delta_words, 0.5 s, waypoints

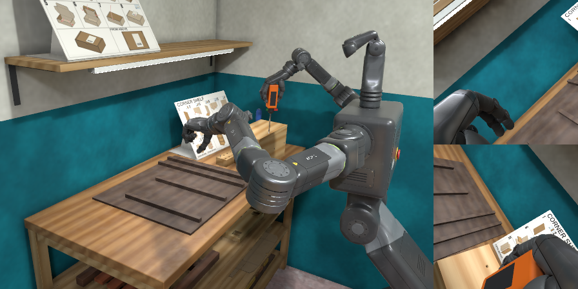R 258 364 1634, -4 100 2, -100 -4 -1, 36, tips 11 21 123, 22 71 125, 5 73 125, -13 69 121, -28 68 109. L -60 416 1159, -30 91 30, 64 43 -64, 38, tips 15 -20 124, 24 -73 125, 6 -73 125, -10 -40 66, -21 -39 60. Base. Camera 689, 1 34 94, 100 -3 0

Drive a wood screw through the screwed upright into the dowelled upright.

R down 20 away 3 tipnear 1 tipright 1 close 14t506527493i499484496m500490498r500497499l500500500 L left 1 away 1 tipaway 0 open 1t500500500i500500500r500500501l500500500 B500500500
